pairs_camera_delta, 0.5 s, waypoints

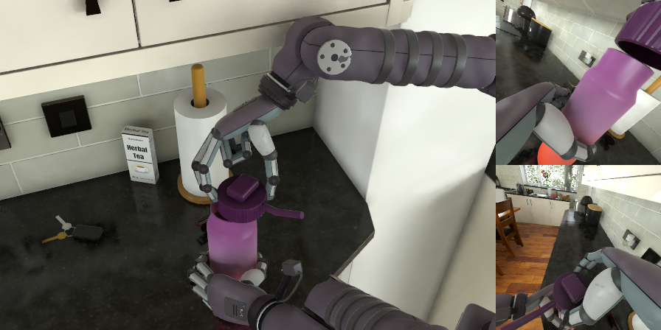R -10 41 872, 1 96 27, -100 1 -1, 67, tips 16 0 140, 24 83 141, 6 82 140, -9 37 58, -23 36 52. L -23 165 995, 2 -32 95, 100 2 -1, 68, tips 16 -2 140, 20 -85 141, 4 -86 140, -13 -89 136, -28 -81 121. Camera 934, 0 -73 -68

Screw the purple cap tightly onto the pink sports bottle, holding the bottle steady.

R: position x=-4 y=+12 z=+2 rotation rx=-0.5 ry=-1.4 rz=-1.4 grip=-15 thumb thumb_x=+3 thumb_y=+44 thumb_z=-8 index index_x=-3 index_y=-25 index_z=-5 middle middle_x=+0 middle_y=-23 middle_z=-6 ring ring_x=+0 ring_y=+0 ring_z=+0 little little_x=+0 little_y=+0 little_z=+0 | L: position x=+12 y=+13 z=-3 rotation rx=-0.3 ry=+0.4 rz=+0.2 grip=-15 thumb thumb_x=-2 thumb_y=-42 thumb_z=-7 index index_x=-1 index_y=+26 index_z=-5 middle middle_x=+1 middle_y=+16 middle_z=-3 ring ring_x=+1 ring_y=+8 ring_z=+0 little little_x=+0 little_y=+1 little_z=+0
